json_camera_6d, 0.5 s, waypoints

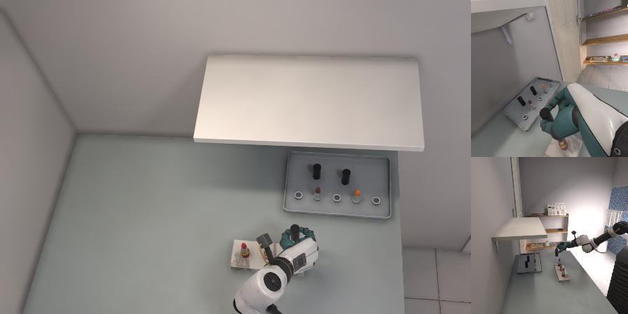R 151 188 1374, -6 -34 94, 98 -18 0, 10, tips 15 29 124, 15 62 125, 7 45 63, -10 43 56, -22 42 51. Base. Camera 1438, -10 -52 -85
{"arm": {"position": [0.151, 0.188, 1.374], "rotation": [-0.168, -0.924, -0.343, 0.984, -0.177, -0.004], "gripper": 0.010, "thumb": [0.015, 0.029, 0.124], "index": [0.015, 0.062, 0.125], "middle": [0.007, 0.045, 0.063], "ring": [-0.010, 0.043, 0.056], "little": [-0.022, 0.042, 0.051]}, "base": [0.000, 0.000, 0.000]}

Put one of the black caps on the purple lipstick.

{"arm": {"position": [0.140, 0.215, 1.376], "rotation": [-0.169, -0.924, -0.343, 0.984, -0.178, -0.005], "gripper": 0.000, "thumb": [0.016, 0.040, 0.121], "index": [0.017, 0.052, 0.122], "middle": [0.007, 0.045, 0.063], "ring": [-0.011, 0.042, 0.057], "little": [-0.021, 0.040, 0.052]}, "base": [0.000, 0.000, 0.000]}
